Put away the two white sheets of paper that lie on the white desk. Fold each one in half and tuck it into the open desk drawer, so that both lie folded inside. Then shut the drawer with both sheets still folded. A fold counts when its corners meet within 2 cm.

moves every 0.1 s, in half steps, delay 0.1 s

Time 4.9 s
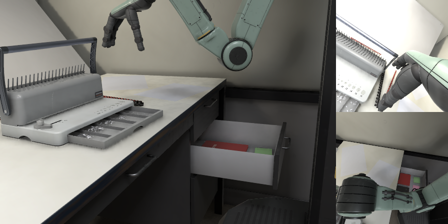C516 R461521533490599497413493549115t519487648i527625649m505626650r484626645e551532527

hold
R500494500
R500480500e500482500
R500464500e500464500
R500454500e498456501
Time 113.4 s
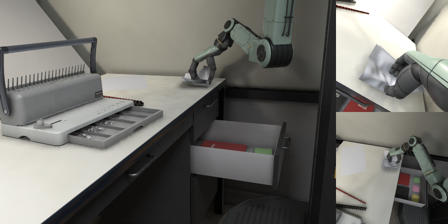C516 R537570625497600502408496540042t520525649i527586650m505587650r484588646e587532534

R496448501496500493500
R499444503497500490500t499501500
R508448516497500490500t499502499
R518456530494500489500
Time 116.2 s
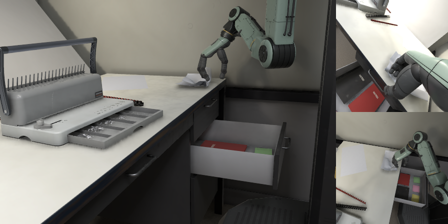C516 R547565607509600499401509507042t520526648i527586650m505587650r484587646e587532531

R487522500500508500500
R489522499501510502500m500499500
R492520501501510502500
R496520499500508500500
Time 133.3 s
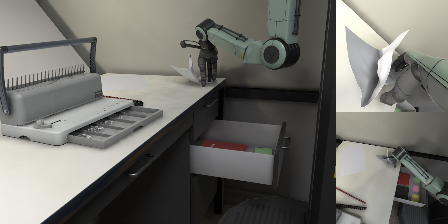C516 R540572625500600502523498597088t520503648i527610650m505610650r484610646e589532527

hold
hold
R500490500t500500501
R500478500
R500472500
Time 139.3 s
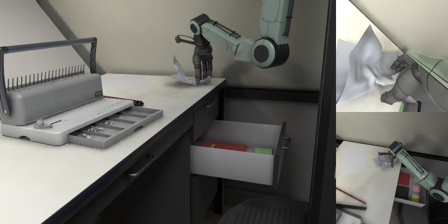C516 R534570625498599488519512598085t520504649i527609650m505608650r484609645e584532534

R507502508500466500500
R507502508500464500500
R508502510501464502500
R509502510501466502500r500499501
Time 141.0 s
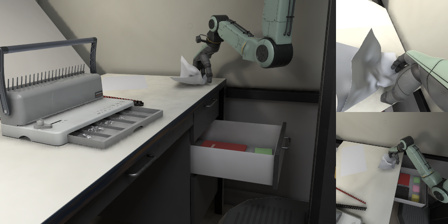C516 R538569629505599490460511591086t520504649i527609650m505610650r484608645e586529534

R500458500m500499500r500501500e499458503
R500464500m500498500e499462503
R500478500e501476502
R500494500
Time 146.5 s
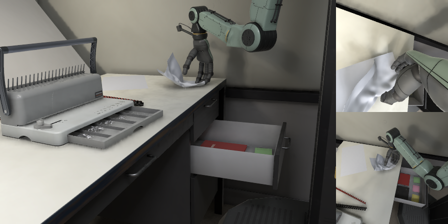C516 R525565619460584464562554557085t520504649i527608650m505608650r484609645e576520548

R502502506501488497500
R502502512503480497500
R503502516504472499500
R505502515504468499500i500502499
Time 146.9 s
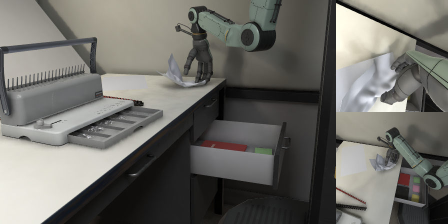C516 R526565621467585460553552567084t520504649i527606651m505608650r484609645e575519549

R506502517505466496500i501503499
R506502517505466496500
R506502517505466496500
R506502517506466498500i500502500
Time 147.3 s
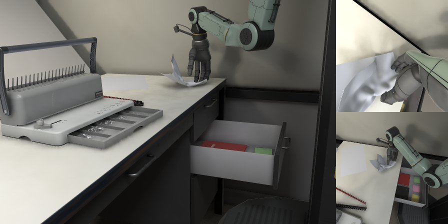C516 R528565625481588456535548581085t520504649i528608650m505608650r484609645e575519551

R506502519504466499500
R509502520504466499500
R509502522502466499500
R509502522502466499500
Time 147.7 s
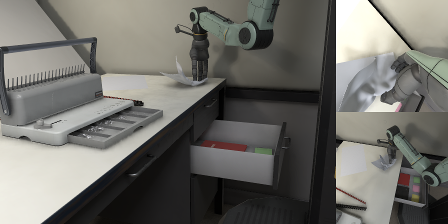C516 R530566629494589455512546588085t520504649i527608650m505608650r484609645e574518554

R509502522502466499500
R509502520503466501500
R508502518503468501500
R507502515502476499500
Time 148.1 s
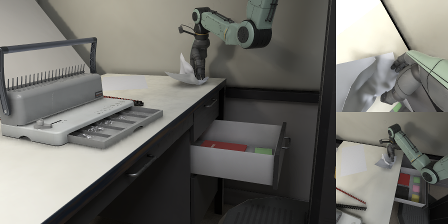C516 R532566634505590456489544589085t520504649i527608650m505608650r484609645e574517556

R504500511502486499500
R503490503504492501500
R503474495509496503500i500502500
R502462493514500504500i500499500
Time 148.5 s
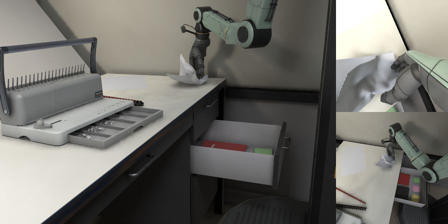C516 R533563635508592461481540590086t520504649i527610650m505608650r484609645e575518555

R500458494516502503500
R499452492520500502500
R501442491524500503500
R501448491521500506500
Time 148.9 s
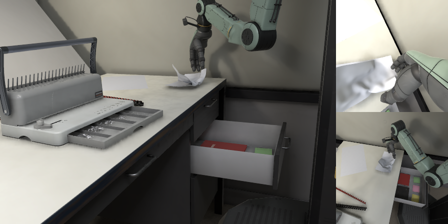C516 R533552634505597476481525595085t520504649i527609650m505608650r484609645e578520548

R502460493516500503500
R501478497509500501500
R500494500
hold
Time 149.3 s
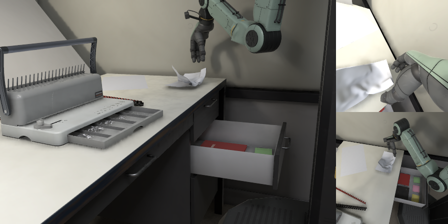C516 R534547633504599484480517597085t520504649i527609650m505608650r484609645e579520545

hold
hold
hold
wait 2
R497500497498506501500
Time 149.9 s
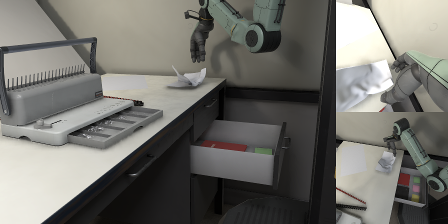C516 R534547633504599483480517597085t520504649i527609650m505608650r484609645e579520545

R495500491498514501500
R491500486496522501500
R490500482494528500500
R490500482494532500500
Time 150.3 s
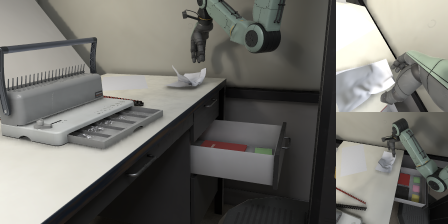C516 R532547631500598481493519598085t520504649i527609650m505608650r484609645e578520545

R487502481494532500500
R489502478494532500500
R489500478494534502500
R487500479492534502500
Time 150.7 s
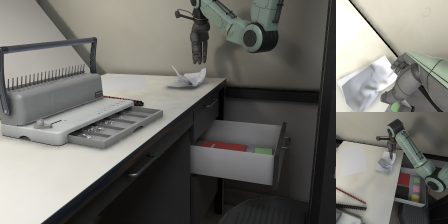C516 R530547626495597477518524595085t520504649i527609650m505608650r484609645e576520546

R489504480492532501500
R491510486486526502500
R496520493481520506500
R501530504476510510500
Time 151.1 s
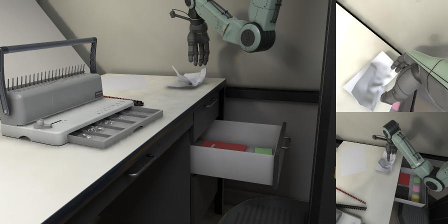C516 R527549622486595471538532587085t520504649i527609650m505608650r484609645e574519548

R505536509472502511500
R506534511478500509500
R505530509487500506500
R502528506493500504500
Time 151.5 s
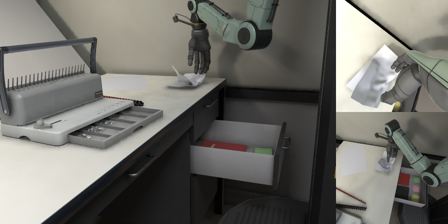C516 R527556624479587455538550578085t520504649i527609650m505608650r484609645e574518553

R501528504495500504500
R504526505497500503500
R504524505498500501500
R501520502
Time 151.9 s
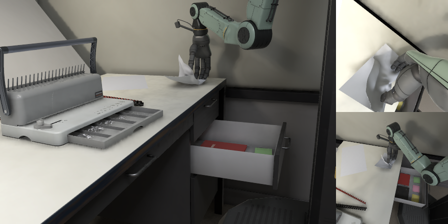C516 R528562624477584451536554576085t520504649i527609650m505608650r484609645e574518554

R500516500500500500500t500501500i500498500m500499500r500497500
Rt500505500i500496500m500498500r500494500
R500504500t500506500i500495500m500498500
Rm500498500r500495500
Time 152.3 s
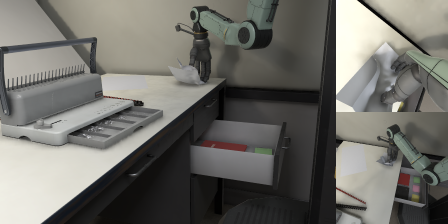C516 R528565625477584451536554576080t520506649i527606650m505606650r484605645e574518554

Ri500497500m500498500r500496500
Rm500498500r500496500
Ri500498500m500498500r500496500
hold
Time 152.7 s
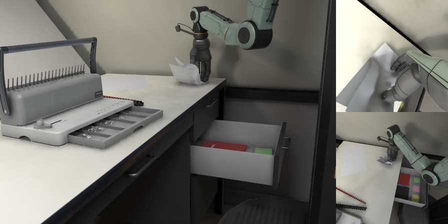C516 R528565625477584451536554576074t520510649i527602650m505603650r484600645e574518554

hold
Rm500499500r500499500
Rt500499500
R499502498504500499500r500499500
R499504496509500495500
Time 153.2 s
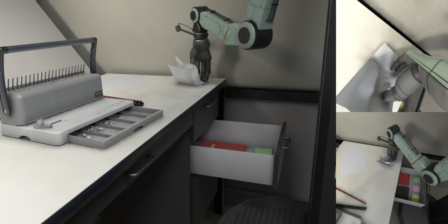C516 R528565625477585452536553577073t520509649i527601650m505602650r484597645e574518553

R498506492516500492500
R496506493522500491500
R495508491524500490500
R495510491524500490500
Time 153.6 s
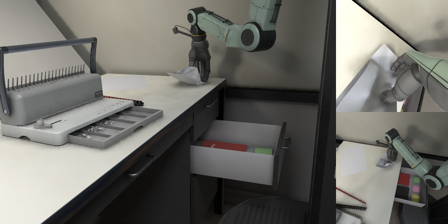C516 R527567624483592466540538584073t520509649i527601650m505601650r484597645e576520546

R497512490523500488500
R498510492522500489500
R498510494520500491500
R498512494520500491500
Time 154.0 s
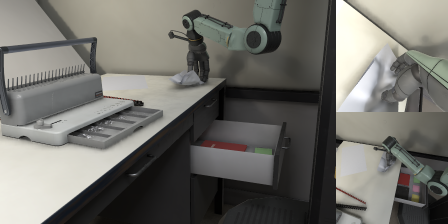C516 R527569623491598482542520589073t520509649i527601650m505601650r484597645e578521540

R498512494520500491500
R498514494520500491500
R496512495518500492500
R496510495515500493500
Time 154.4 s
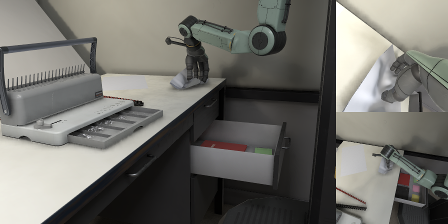C516 R527571623498600498542503590073t519509649i527601650m505601650r484597645e581522536

R499508498509500495500
hold
hold
R500506500
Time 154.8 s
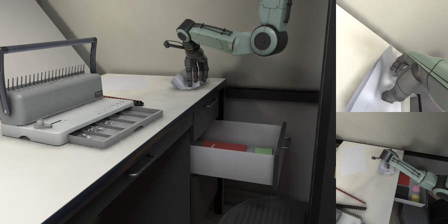C516 R527571622500600502542498591073t519509649i527601650m505601650r484597645e581522535

hold
Ri500501500
R500504500t500496500i500505500m500505500r500506501
R500504500500502500500t500490500i500513500m500512500r500515501
Rt500486499i500514500m500516500r500521500
Rt500485499i500513500m500516500
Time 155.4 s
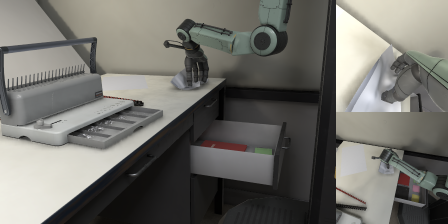C516 R527571623500600502543498590083t519506650i527608650m505610650r484611646e581522535

Rt500484498i500513499m500512499
Rt500482498i500515498m500509500
Rt500480497i501517497
Rt499479496i501519496
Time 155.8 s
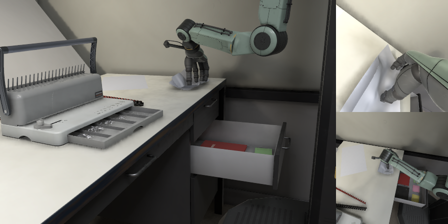C516 R527571623500600502543498590091t520505651i526608652m505622650r484618645e581522535

Rt499477495i501521496m500501500
Rt499489498i501510498m500499500r500497500
Rt499496499i501505499m500497500r500496500
Rt499497499i501504498
